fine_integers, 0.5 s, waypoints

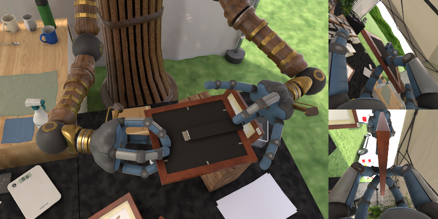R 908 -315 605, 56 82 10, 54 -45 71, 16, tips 0 -21 174, 15 1 170, 2 14 170, -18 -4 173. L 915 -121 610, 8 -100 -4, 17 -3 98, 15, tips 0 24 177, 123 0 174, 1 -11 173, -122 0 174. Camera 1116 -469 1154, -47 30 -83, 44 89 7
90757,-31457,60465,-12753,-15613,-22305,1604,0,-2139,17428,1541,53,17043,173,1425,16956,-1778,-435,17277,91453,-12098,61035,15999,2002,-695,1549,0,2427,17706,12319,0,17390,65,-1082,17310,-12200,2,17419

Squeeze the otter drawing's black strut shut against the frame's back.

88344,-30958,59664,-12892,-15671,-22577,127,300,-1153,16923,-608,-1201,15273,-1194,-560,15271,-879,1264,16778,90688,-5782,62905,16568,2405,-844,6208,0,3985,17836,14325,0,15966,-50,-4051,17797,-14383,2,15963
